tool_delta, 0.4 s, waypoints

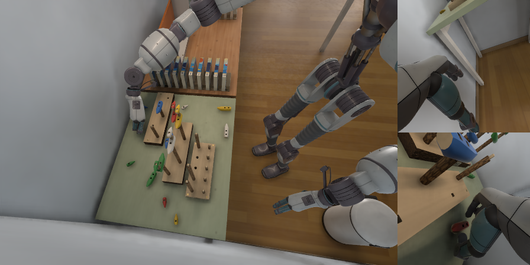R -380 849 489, -37 91 -16, 25 -7 -97, 28, tips 24 24 133, 25 92 135, 9 54 93. L 349 975 123, 0 100 0, 96 0 27, 119, tips 21 14 152, 30 -130 154, 6 -130 154. Base. Camera 1627, -7 89 46, 100 8 0

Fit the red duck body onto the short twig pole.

R505498513500500500501t500500500i500500500m500500500 L500500500500500500500t500500500i500500500m500500500 B500500500
